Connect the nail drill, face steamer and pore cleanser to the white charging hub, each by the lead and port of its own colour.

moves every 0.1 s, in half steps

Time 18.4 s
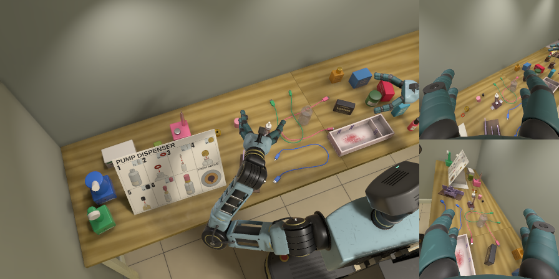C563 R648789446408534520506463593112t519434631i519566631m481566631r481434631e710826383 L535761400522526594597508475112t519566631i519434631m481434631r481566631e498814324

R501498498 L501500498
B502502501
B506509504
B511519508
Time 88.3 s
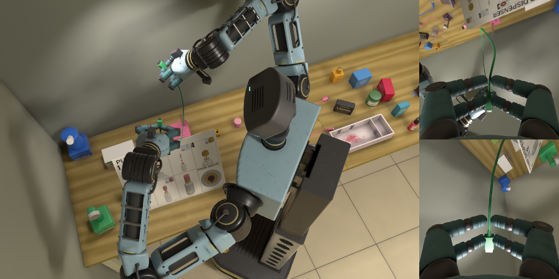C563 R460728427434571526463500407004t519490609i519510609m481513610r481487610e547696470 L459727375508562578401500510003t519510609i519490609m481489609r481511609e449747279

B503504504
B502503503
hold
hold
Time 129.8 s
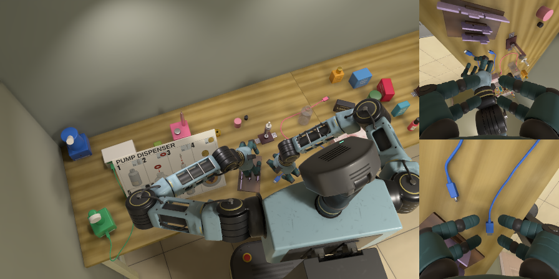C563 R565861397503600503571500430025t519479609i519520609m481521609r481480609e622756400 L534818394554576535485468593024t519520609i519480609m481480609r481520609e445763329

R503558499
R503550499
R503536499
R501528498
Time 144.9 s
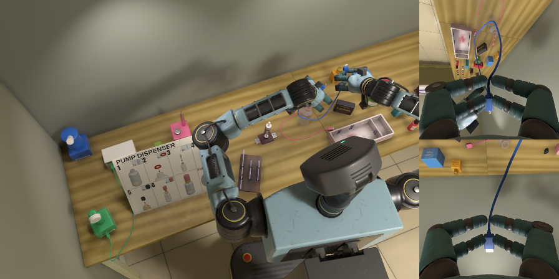C563 R614774455474559576405500468003t519490609i519510609m481513611r481487611e687740364 L585766432544574551435487575004t519510609i519490609m481489610r481511610e494755381

L519416543515424465500
L518420540517428466500r500483486
L518428536515434469500
L512444527512450477500m500518485
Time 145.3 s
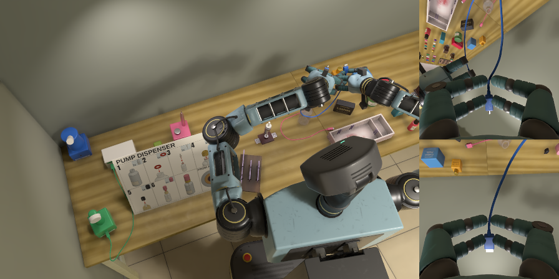C563 R614774455474559576405500468003t519490609i519510609m481513611r481487611e687740364 L588754440532563571410496544004t519510609i519490609m481489610r481511610e501750383

L507460518509464484500
R497498497 Lr500482485
L499490502502490494500
L498496499m500519484
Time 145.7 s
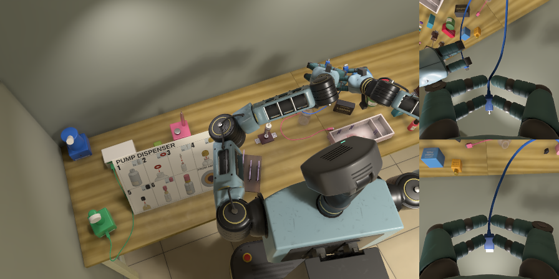C563 R614774455474559576405500468003t519490609i519510609m481513611r481487611e687740364 L589750442526559576406500533004t519510609i519490609m481489610r481511610e506748383

hold
Lr500482484
Lr500481484
Lm500519483
B501500501
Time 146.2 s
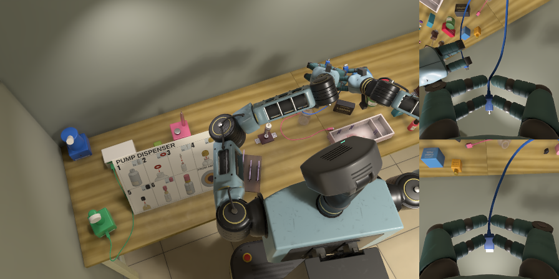C563 R614774455474559576405500468003t519490609i519510609m481513611r481487611e687740364 L589750442526559576405500533004t519510609i519490609m481489610r481511610e506748383

L497498497m500520483r500481483 B501501504
B502502507
Lr500480483 B503503509
Lm500520482 B505503511
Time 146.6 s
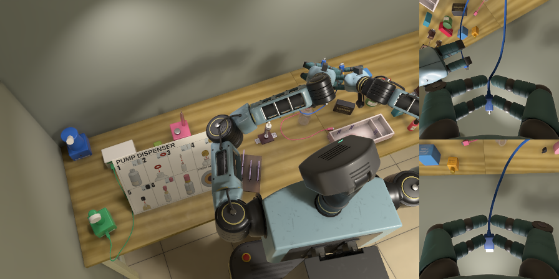C563 R610774457473559576406500466003t519490609i519510609m481513611r481487611e685740366 L585750443525559577405500531004t519510609i519490609m481489610r481511610e504748383

Lr500480482 B505504514
B505504516
Lr500479482 B506505516
Lm500521481r500479481 B506505517
